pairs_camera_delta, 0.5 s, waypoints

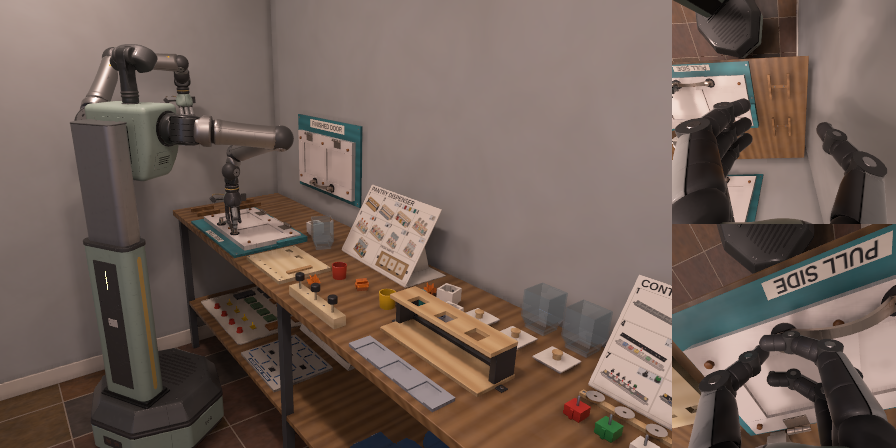R -443 -2 2252, 0 95 32, -32 -31 90, 33, tips 0 -26 145, 23 -13 126, 0 25 147, -23 -13 126. L -731 -486 2524, 0 95 31, -45 -28 85, 76, tips 0 48 145, 23 -46 147, 0 -46 146, -23 -46 147. Base. Camera 1619, 0 -95 -32

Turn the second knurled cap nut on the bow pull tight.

R: position x=+0 y=+0 z=+0 rotation rx=+0.4 ry=-58.4 rz=-19.8 grip=+1 thumb thumb_x=+0 thumb_y=+0 thumb_z=+0 index index_x=+0 index_y=+0 index_z=+0 middle middle_x=+0 middle_y=+0 middle_z=+0 ring ring_x=+0 ring_y=+0 ring_z=+0 | L: position x=+0 y=+0 z=+0 grip=+1 thumb thumb_x=+0 thumb_y=+0 thumb_z=+0 index index_x=+0 index_y=+0 index_z=+0 middle middle_x=+0 middle_y=+0 middle_z=+0 ring ring_x=+0 ring_y=+0 ring_z=+0 | base forward=+0 left=+0 turn_left=+0.0
